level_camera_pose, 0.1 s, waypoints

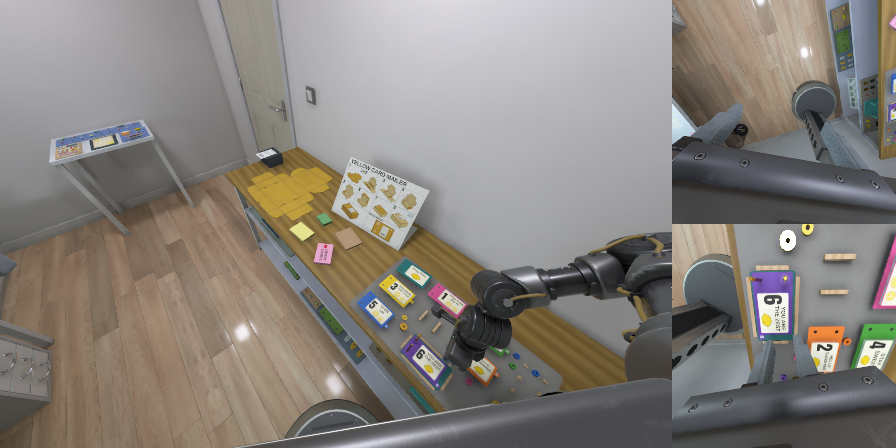R 314 699 175, 0 100 0, 60 0 80, 26. L -501 249 158, 0 100 0, 99 0 12, 110. Base. Head -7 46. Camera 819, 0 72 70, 100 0 0
R578675294500600500560500580026 L375562289500600500599500512110 B500500500 E500500

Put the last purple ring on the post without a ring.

R583677288500600500552500586026 E502500
